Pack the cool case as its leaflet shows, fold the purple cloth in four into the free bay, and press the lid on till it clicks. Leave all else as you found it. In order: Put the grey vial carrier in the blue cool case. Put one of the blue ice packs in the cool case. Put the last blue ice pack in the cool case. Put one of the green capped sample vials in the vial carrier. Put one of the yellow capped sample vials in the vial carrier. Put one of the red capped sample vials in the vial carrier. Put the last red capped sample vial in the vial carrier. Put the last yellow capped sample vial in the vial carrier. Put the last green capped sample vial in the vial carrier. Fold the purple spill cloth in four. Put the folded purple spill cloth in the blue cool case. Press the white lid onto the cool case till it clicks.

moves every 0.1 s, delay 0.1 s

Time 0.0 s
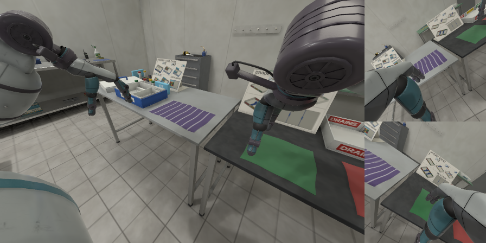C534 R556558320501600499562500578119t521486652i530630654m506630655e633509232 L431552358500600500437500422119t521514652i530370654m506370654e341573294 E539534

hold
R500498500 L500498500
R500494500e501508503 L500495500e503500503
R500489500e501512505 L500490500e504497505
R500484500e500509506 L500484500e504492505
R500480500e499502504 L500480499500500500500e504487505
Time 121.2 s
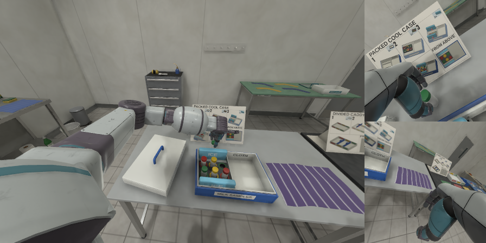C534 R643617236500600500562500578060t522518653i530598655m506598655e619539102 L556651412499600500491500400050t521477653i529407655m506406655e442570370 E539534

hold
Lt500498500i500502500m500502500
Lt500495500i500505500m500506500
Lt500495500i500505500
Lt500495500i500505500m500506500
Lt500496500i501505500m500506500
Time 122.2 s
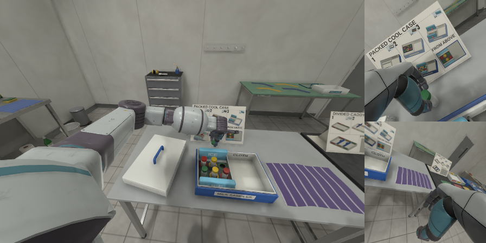C534 R643617236500600500562500578060t522518653i530598655m506598655e619539102 L556651412499600500491500400030t522469653i530418655m506419655e442570370 E539534

Lt499500500i500506500m500501500
Lt500496499i500502499m500502499
Lt500491497i500503498m500503498
L500499500t501489497i500503498
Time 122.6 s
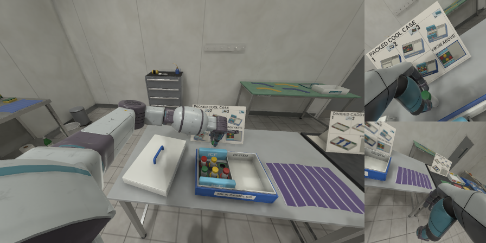C534 R643617236500600500562500578060t522518653i530598655m506598655e619539102 L556651412499600500491500400027t521469654i530422655m506421655e442570370 E539534

L500488500i500504499
L501474498i499505499m500504499
L503459492
L506452484e499480503
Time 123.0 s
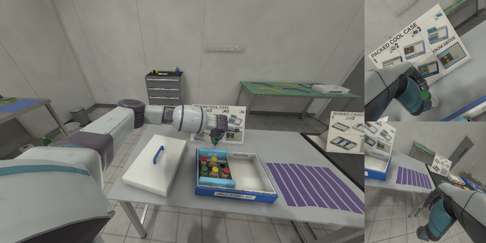C534 R643617236500600500562500578060t522518653i530598655m506598655e619539102 L556647412500600500491500400025t522466653i530421655m505421655e441568370 E539534

L508449478t500490498i500507498m501505498e502477503
L509450474t500489498e504478503
L508456467500501501500i500508498m501506498e505483503
L507463459i500507498e507487502
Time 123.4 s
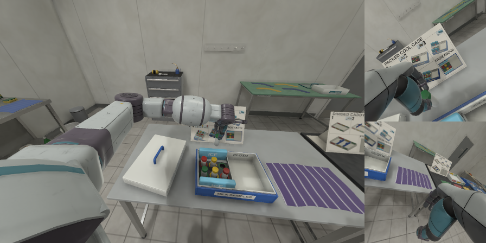C534 R643618237500600500562500578060t522518653i530598655m506598655e620539103 L559627405500600500491500400025t522466653i530421654m506421655e442561372 E539534

L506475451e509492502
L505487447t501488497m500505498e511497501
L503507449e512506500
L503518457e512510499
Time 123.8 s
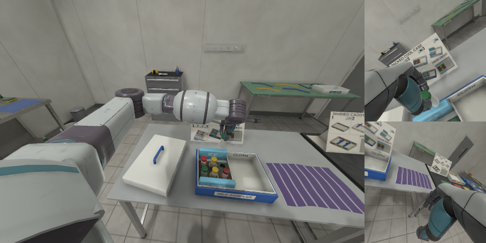C534 R643618237500600500562500578060t522518653i530598655m506598655e620539103 L561616386500600501490501400024t522466653i530422654m506421655e444557372 E539534

L502528469e510514499
L501533480e507516499
L500533490e504516498
L500533494e502515497
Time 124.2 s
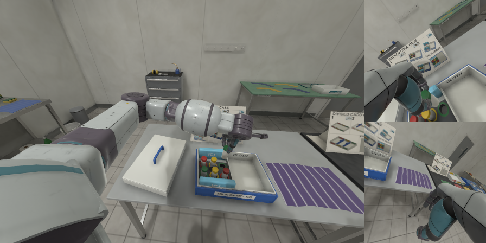C534 R643618237500600500562500578060t522518653i530598655m506598655e619539103 L562626373499600500490500400024t522466653i530422654m506421655e448562372 E539534

L500532497e502515497
L500526498e501512498
L500515499
L500505500
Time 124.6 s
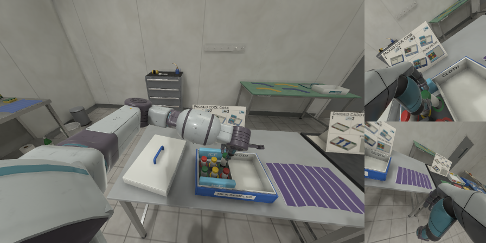C534 R643618237500600500562500578060t522518653i530598655m506598655e620539103 L562637371499600500491500400024t522466653i530422654m506421655e449568371 E539534

hold
hold
hold
hold
L501503503497500500500
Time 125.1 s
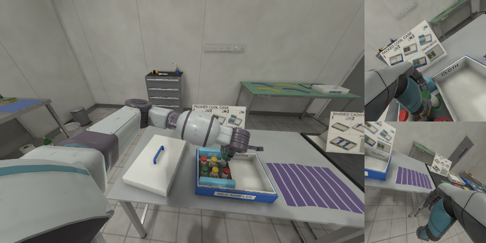C534 R643617237500600500562500578060t522518653i530598655m506598655e620539103 L562640371499600500491500400024t522466653i530422654m506421655e449569371 E539534

L501506505495500501500
L500510505496500501500
L500512501498500500500
L500513500
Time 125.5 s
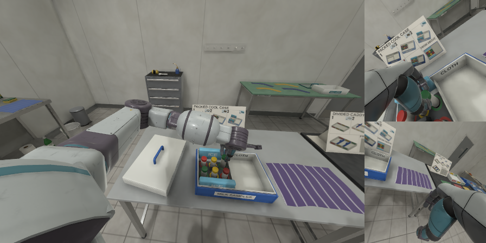C534 R643617237500600500562500578060t522518653i530598655m506598655e620539102 L562643372498600495490495401024t522466653i530422654m506421655e449570370 E539534

L501513500
L500513500
L500513500e502503499
L500508500
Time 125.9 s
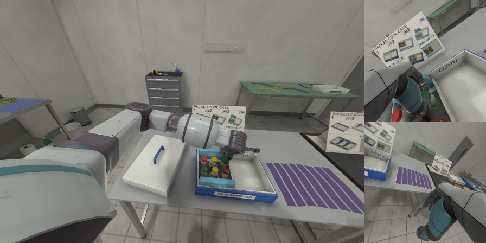C534 R643617237500600500562500578060t522518653i530598655m506598655e620539103 L562648372499600495491495401024t522466653i530422654m506422655e449573370 E539534

hold
hold
hold
hold
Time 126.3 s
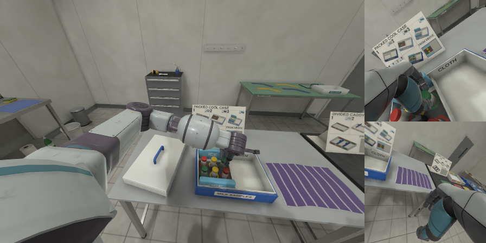C534 R643618237500600500562500578060t522518653i530598655m506598655e620539103 L563649372499600496491495401024t522467653i530422654m506423654e450573370 E539534

L500501501500500500500
hold
hold
hold
L500500500500500500500
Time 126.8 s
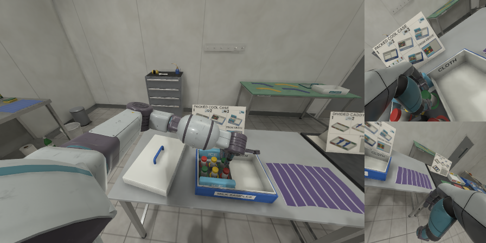C534 R643618237500600500562500578060t522518653i530598655m506598655e620539103 L562649372499600496491496401024t522467653i530422654m506422654e450573370 E539534

hold
hold
hold
L500500500
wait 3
Lt500490498i499505499m500503499
Lt500496499i500502499m500501499
Lt500501500i501500500m500499500
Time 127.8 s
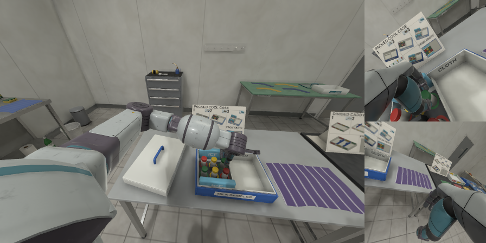C534 R643618237500600500562500578060t522518653i530598655m506598655e620539103 L562649372499600496491496401024t522467653i530422654m506422655e450573370 E539534

Li500499500
Lt500501500m500499500
Li500499500m500498500
Lt500502500i500497500m500496500
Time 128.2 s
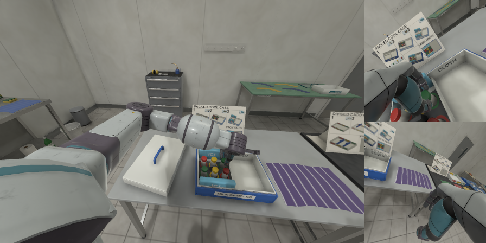C534 R643618237500600500562500578060t522518653i530598655m506598655e620539103 L562649372499600496491496401027t522469653i530421654m506421655e450573370 E539534

Lt500504500i500496500m500494500
hold
Lt500501500m500493501
R501500501 L500499502t500499500
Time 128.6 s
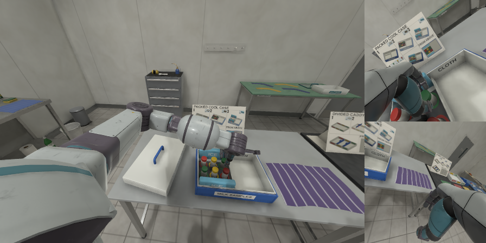C534 R643618237500600500562500578060t522518653i530598655m506598655e620539103 L562648372499600496491496400034t522472653i530417654m506420653e450573370 E539534

R506502504 L500491503499500500500t500498500m500493502
R514504508 L501479504t500499500i500499500m500492502
R521506512 L507467499499501500500t500503500i500494500m500487501
R527508515 L515463491500503500500t499507500i500491500m500490500e513483503
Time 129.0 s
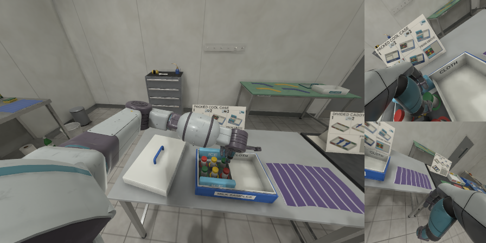C534 R647618239500600500562500578060t522518653i530598655m506598655e621540104 L563643372499600495491495401037t522471653i530416654m506412655e449571370 E539534

R532509517 L530472480500507500500t499510500i500489500m500492499e527487502
R535510518 L542486471500510500500t500508500i500491500e539495499
R536510519 L549499466500511500500t500505500e546503496
R536509520 L550500467501511500500e547503494
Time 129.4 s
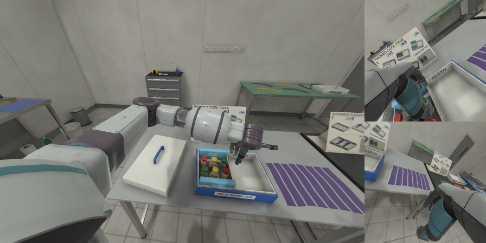C534 R659622246500600500562501579060t522518653i530598655m506598655e628543112 L576634364498600495481495402058t521481653i530403654m506402654e459567371 E539534

R535509520 L549501467501511499500e547503492
R535509519500501499500 L549501466501511499500e546504491
R535509519 L549500465501511499500e545503489
R535509519 L549500466501511499500e545503487
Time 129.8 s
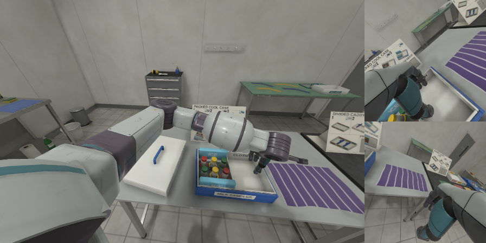C534 R673626253500600499562501578060t522518653i530598655m506598655e635548121 L596634351498600497466496406060t521482653i530402654m506402654e478568368 E539534

R536509519 L549500467501511498500e543501485
R536510519501501500500 L549502466500511499500e543502483
R535509520 L549500466500511499500e542501482
R534509519 L549500466501511498500e542502480
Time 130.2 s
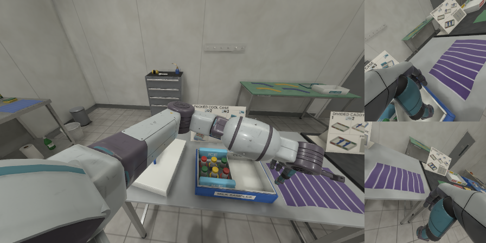C534 R688630261499600500563501578060t522518653i530598655m506598655e640552131 L616634337498600498452497412060t521482653i530402654m506402654e496569362 E539534

R531509517 L547501468501511498500e539501480
R527506515 L544500470501510498500e536501479
R521505511 L536500476500508499500e529501482
R515503509 L526500482500506499500e521501486
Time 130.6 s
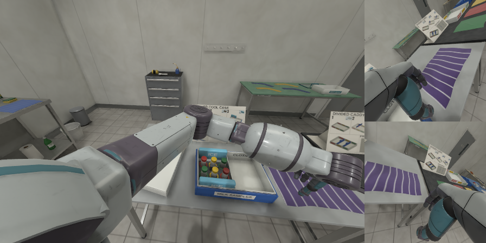C534 R699633268499600500563501578060t522518653i530598655m506598655e645556140 L634634325499600499440499420060t521482653i530402654m506402654e513569354 E539534

R508502505 L514500491
hold
hold
R500500499 L499500500
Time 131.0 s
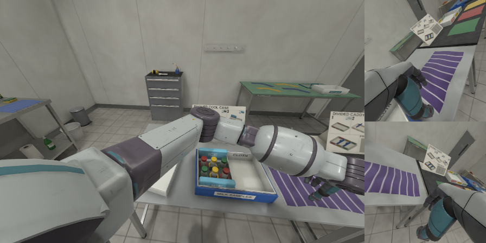C534 R702634270500600500563500578060t522518653i530598655m506598655e646557144 L640634321499600499437499422060t521482653i530402654m506402654e519569350 E539534

hold
hold
B500497502
B500494505
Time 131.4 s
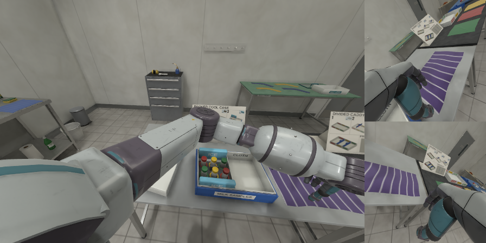C534 R703634270500600500563500578060t522518653i530598655m506598655e646557144 L640634321499600499437499422060t521482653i530402654m506402654e519569350 E539534

B500490509
B501486512
B501482515
R501501500 L501501500 B501479518
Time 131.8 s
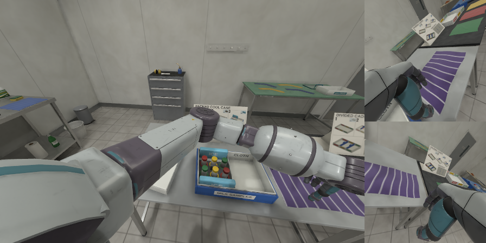C534 R703634270500600500563500578060t522518653i530598655m506598655e645557143 L640634321500600499437499422060t521482653i530402654m506402654e519569350 E539534

B501477520
B502474523
B502471525
B502468528
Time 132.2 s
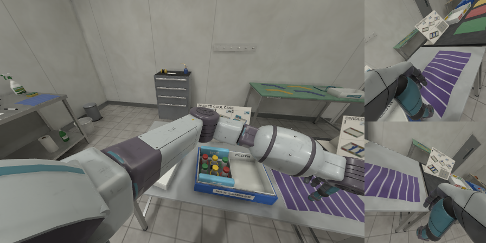C534 R703634270500600500563500578060t522518653i530598655m506598655e645557143 L640634321500600499437499422060t521482653i530402654m506402654e519569351 E539534

B502465529
B502463531
B502462532
B503461534
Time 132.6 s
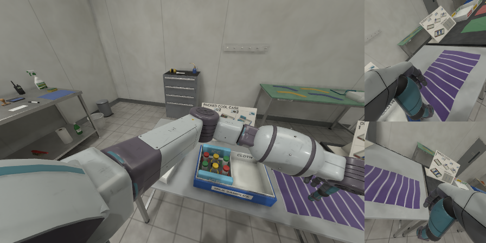C534 R703634270500600500563500578060t522518653i530598655m506598655e644557143 L640634321500600499437499422060t521482653i530402654m506402654e519569351 E539534

B503460535
B503458536
B503458536
B503457537
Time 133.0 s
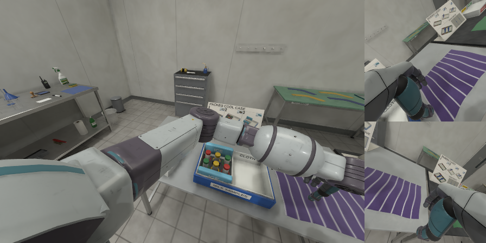C534 R703634270500600500563500578060t522518653i530598655m506598655e644557143 L640634321500600499437499422060t521482653i530402654m506402654e519569351 E539534

B503458536
B502458536
B503459535
B503460535
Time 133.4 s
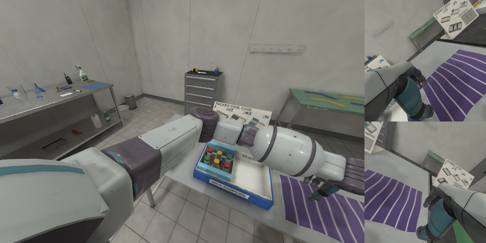C534 R703634270500600500563500578060t522518653i530598655m506598655e644557143 L640635321500600499437499422060t521482653i530402654m506402654e519569351 E539534

B503462533
B502463532
B502465530
B502467528
